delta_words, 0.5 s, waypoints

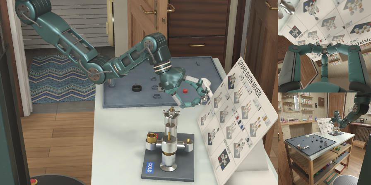R 207 749 1325, 85 50 -13, 51 -75 43, 18, tips 0 -17 136, 15 8 137, -15 9 137. Base. Camera 956, 0 48 88, 100 1 0

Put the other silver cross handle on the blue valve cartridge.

R left 35 down 7 near 56 tipnear 13 ccw 22 tipleft 17 close 15t500504497i494494495m507495496 B500500500
